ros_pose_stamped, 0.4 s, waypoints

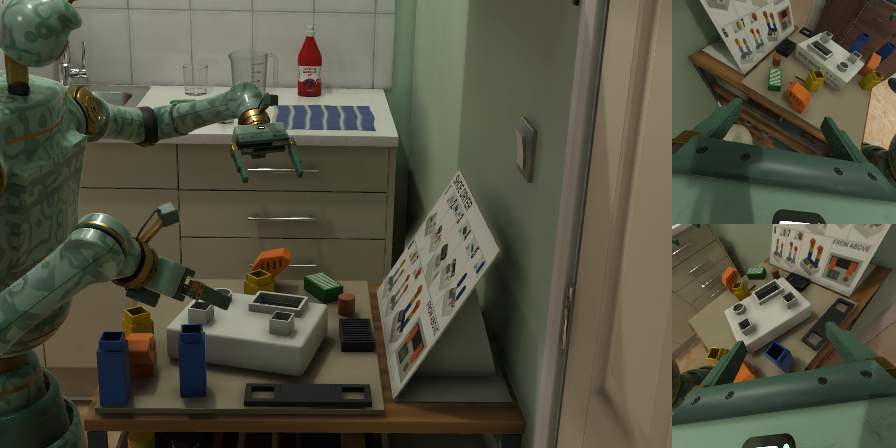R 501 -305 205, 41 71 -57, 86 -50 0, 110. L 500 309 201, 42 -71 -57, -86 -51 0, 110. Base. Camera 868 -1567 794, -11 93 -35, 99 13 2
right_pose: {position: {x: 0.5009, y: -0.3051, z: 0.2050}, orientation: {x: -0.770, y: -0.441, z: -0.400, w: 0.230}}
right_gripper: {position: 0.1100}
left_pose: {position: {x: 0.5001, y: 0.3092, z: 0.2011}, orientation: {x: 0.769, y: -0.439, z: 0.403, w: 0.232}}
left_gripper: {position: 0.1100}
base: {forward: 0.0000, left: 0.0000, turn_left: 0.000}

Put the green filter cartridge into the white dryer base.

right_pose: {position: {x: 0.5007, y: -0.3055, z: 0.2050}, orientation: {x: -0.769, y: -0.441, z: -0.400, w: 0.230}}
left_pose: {position: {x: 0.5134, y: 0.2903, z: 0.1985}, orientation: {x: 0.779, y: -0.441, z: 0.388, w: 0.220}}
left_gripper: {position: 0.0700}
base: {forward: 0.0000, left: -0.0001, turn_left: 0.000}
